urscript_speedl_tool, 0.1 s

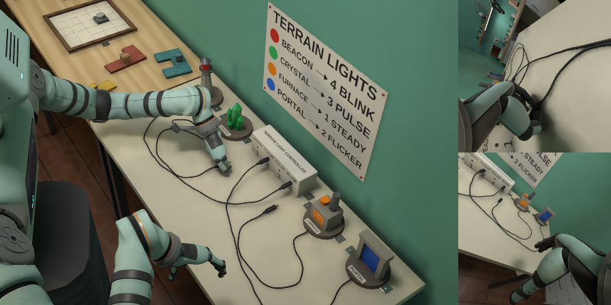R -64 983 598, 0 100 0, 99 0 17, 81, tips 13 -10 103, 18 89 104, 3 90 105. L -12 1112 1008, 25 96 11, -43 1 90, 2, tips 15 -28 90, 16 -48 90, 6 -37 60. Base. Camera 1110, 0 72 69, 100 0 0

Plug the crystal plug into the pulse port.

speedl(in_tool([0.000, 0.000, 0.000, 0.00, 0.00, 0.00]), a=5) # right
rq_move(0) # right
set_thumb([0.000, 0.000, 0.000]) # right
set_index([0.000, 0.000, 0.000]) # right
set_middle([0.000, 0.000, 0.000]) # right
speedl(in_tool([-0.017, -0.011, -0.042, 0.00, 0.00, 0.00]), a=5) # left
rq_move(255) # left
set_thumb([0.003, -0.010, 0.002]) # left
set_index([0.003, 0.010, 0.001]) # left
set_middle([0.000, 0.000, -0.013]) # left
set_base([0.000, 0.000, 0.00])
